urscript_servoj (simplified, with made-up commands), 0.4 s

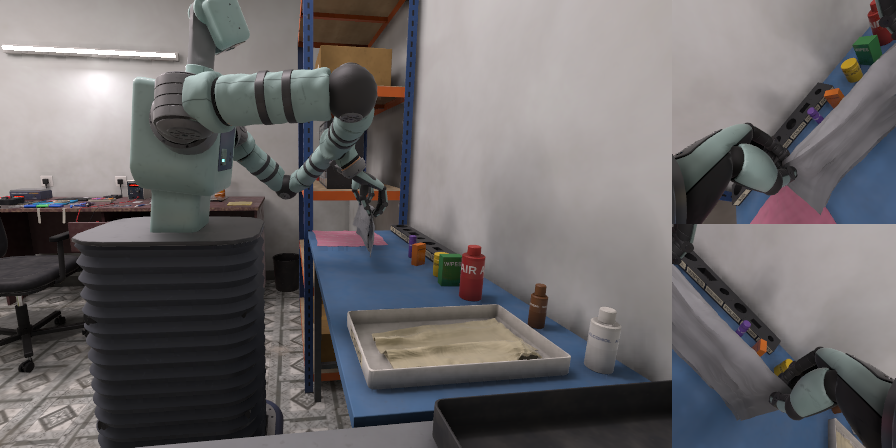R joints 96 40 -88 114 81 -98 134, 477 -28 163, 1 0 -100, 100 -5 1, 0, tips 14 35 103, 18 47 105, 4 47 105. L joints 40 40 -23 122 73 -122 86, 491 182 163, 0 0 -100, -100 7 0, 0, tips 14 -37 102, 18 -49 104, 4 -50 104. Torso joints 242. Base. Camera 264 -927 308, 12 97 -19, 99 -12 1
right: servoj([1.6798, 0.7058, -1.5374, 1.9931, 1.4188, -1.7086, 2.3381])
right: rq_move(255)
right: set_thumb([0.014, 0.035, 0.103])
right: set_index([0.018, 0.047, 0.105])
right: set_middle([0.004, 0.047, 0.105])
left: servoj([0.6986, 0.6899, -0.3960, 2.1351, 1.2739, -2.1328, 1.4967])
left: rq_move(255)
left: set_thumb([0.014, -0.037, 0.102])
left: set_index([0.018, -0.049, 0.104])
left: set_middle([0.004, -0.050, 0.104])
set_torso([0.242])
set_base([0.000, 0.000, 0.0000])

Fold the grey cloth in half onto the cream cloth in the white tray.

right: servoj([1.7595, 0.6639, -1.5699, 2.0467, 1.5511, -1.8306, 2.5757])
right: set_thumb([0.014, 0.043, 0.100])
right: set_index([0.018, 0.040, 0.102])
right: set_middle([0.004, 0.044, 0.104])
left: servoj([0.7204, 0.7076, -0.3531, 2.0635, 1.3237, -1.9864, 1.2113])
left: rq_move(254)
left: set_thumb([0.014, -0.042, 0.100])
left: set_index([0.017, -0.043, 0.102])
left: set_middle([0.004, -0.050, 0.103])
set_base([0.000, 0.000, 0.0001])
